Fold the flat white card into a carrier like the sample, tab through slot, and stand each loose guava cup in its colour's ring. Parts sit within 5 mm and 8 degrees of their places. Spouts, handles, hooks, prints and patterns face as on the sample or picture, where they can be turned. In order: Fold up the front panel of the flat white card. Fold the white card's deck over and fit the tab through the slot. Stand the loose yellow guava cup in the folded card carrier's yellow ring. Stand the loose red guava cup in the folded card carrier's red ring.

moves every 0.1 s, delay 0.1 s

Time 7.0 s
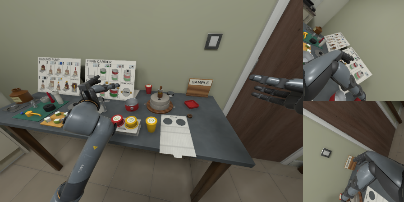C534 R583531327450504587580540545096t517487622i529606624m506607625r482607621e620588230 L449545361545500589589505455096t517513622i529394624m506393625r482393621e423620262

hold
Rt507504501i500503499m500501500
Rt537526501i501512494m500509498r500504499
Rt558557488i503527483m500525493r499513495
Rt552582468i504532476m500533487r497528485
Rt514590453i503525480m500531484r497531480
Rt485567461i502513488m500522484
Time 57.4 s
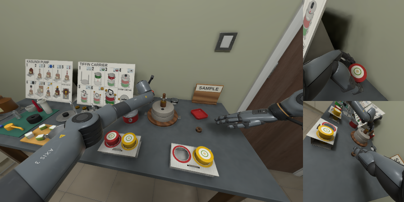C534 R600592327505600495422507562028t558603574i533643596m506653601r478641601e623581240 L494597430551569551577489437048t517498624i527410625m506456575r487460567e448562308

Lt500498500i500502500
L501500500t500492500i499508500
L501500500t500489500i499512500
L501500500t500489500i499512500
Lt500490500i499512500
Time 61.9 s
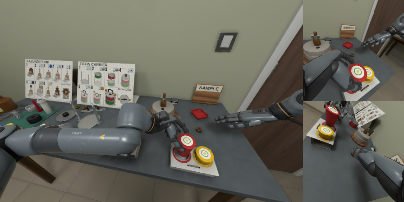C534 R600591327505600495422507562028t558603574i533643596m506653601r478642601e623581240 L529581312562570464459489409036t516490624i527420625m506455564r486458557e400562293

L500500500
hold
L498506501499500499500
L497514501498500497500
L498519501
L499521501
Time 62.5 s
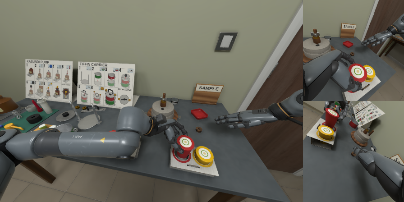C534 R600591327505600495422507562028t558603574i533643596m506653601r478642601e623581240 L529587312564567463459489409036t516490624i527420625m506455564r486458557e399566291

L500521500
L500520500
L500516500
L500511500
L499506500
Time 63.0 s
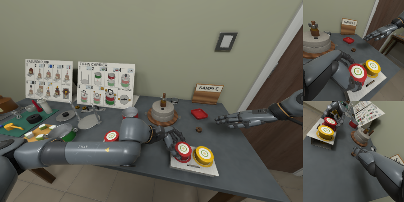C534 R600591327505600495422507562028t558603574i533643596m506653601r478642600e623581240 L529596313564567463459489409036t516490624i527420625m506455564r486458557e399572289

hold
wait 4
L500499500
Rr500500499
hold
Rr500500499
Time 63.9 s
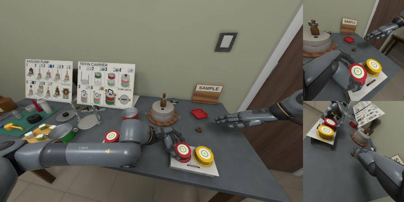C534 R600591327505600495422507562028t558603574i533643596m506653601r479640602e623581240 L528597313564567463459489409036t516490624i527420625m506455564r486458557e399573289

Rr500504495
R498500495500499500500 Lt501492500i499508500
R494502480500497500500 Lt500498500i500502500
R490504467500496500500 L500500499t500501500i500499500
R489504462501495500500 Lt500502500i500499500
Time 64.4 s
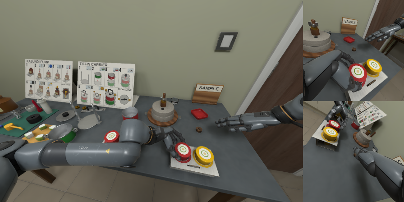C534 R598592321505600496420507560028t558603574i533643596m506653601r479641602e623583237 L528597313564567463459489409037t516490624i527419625m506455564r486458557e399573289

R489504461500495500500 L500499499t500502500i500498500
R489505462500495499500 L500497501t500503500i500498500
R489505463500495499500e490502465 L500494501t501507500i501493500m500501503r500501502e499492501
R489504462499495500500e489497463 L498489501t501511500i501488500m500501507r500501505
R489504461499494500500e487498464 L497484500i501489500m500502507r500501505
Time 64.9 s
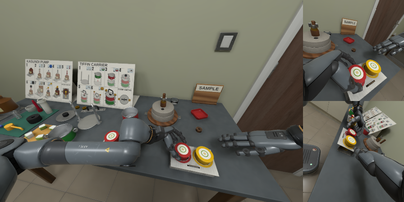C534 R592595300507600498415507552028t558603574i533643596m506653601r479641601e617589219 L529595313564567463459489409045t516496624i527414625m506456565r487458557e399572289

R488504462500494500500e485495461 L497478501t500505500m500500507r500501506
R488505465500495500500e482496463 L495472503m500500505r500501505
R486506471499496500500 L488466507r500501504
R484507480499497500500 L482463510r500500503
R483508493 L480461512
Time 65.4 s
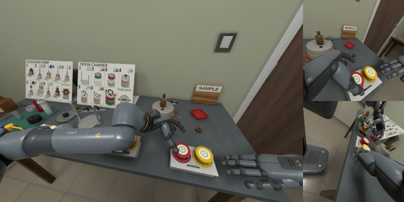C534 R584598282507600499410507544028t558603574i533643596m506653601r479641601e608588200 L524580315564567463459489409056t517503624i528405625m506457574r487460565e396561290

R485507502 L482465511m500500501r500500501
R492504504 L490481506
L498495502
hold
L500500500
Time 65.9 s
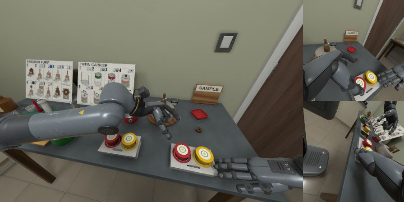C534 R580600281507600498410507543028t558603574i533643596m506653601r479641601e606589199 L518569318564567463459489409056t517503624i528405625m506457575r487460567e392552286

R500501499
R500505498
R499508497
R500508497
R501508499
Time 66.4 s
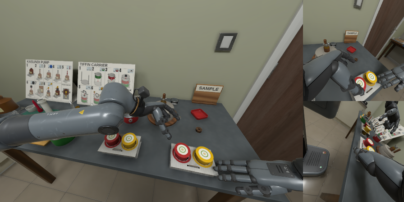C534 R580603280507600498410507543028t558603574i533643596m506653601r479641601e604590196 L518569318564567463459489409056t517503624i528405625m506457575r487460567e392552286

R501508500m500500501
R502509499
R502509499m500499502
R501508500m500498502
R500506500m500496504
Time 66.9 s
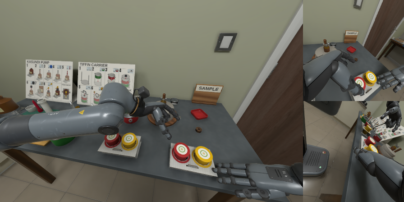C534 R580607280505600500410505543031t558603574i533643596m506658595r479641601e601591195 L518569319564567463459489409056t517503624i528405625m506457575r487460567e392552286

Rm500495506
hold
Rm500494508
R500501500m500493509
R499495501m500492510
R497489502m500491511
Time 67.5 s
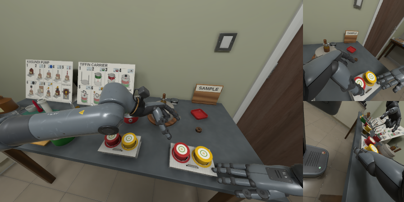C534 R580606280505600500410505543030t558603574i533643596m506656597r479641601e601591195 L518569318564567463459489409056t517503624i528405625m506457575r487460567e392552286

R497486501m500491510
R502482499m500493508
R514477493m500501499
R524473488500500500500m500504495
R529472486m500505494
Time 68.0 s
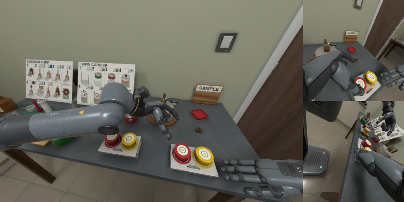C534 R584597278507600499410507543026t558603574i533643596m506649606r478641601e605589197 L518569318564567463459489409056t517503624i528405625m506457575r487460567e392552286

R526476487
R515487493
R504496498
hold
hold
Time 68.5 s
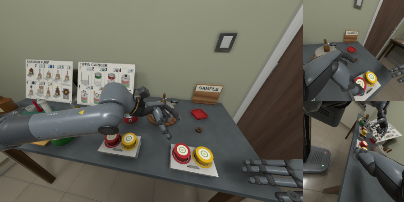C534 R592588274507600499410507543028t558603574i533643596m506652601r478641601e606586197 L518569318564567463459489409056t517503624i528405625m506457575r487460567e392552286

hold
hold
hold
hold
hold
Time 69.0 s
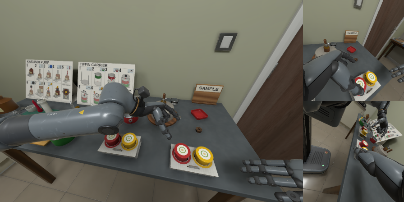C534 R592588274507600498410507543028t558603574i533643596m506652601r478641601e606586197 L518569318564567463459489409056t517503624i528405625m506457575r487460567e392552286

hold
Rr500503496
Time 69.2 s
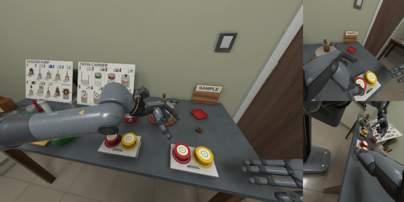C534 R592588274507600498410507543028t558603574i533643596m506652601r478641601e607586197 L518569318564567463459489409056t517503624i528405625m506457575r487460567e392552286

done
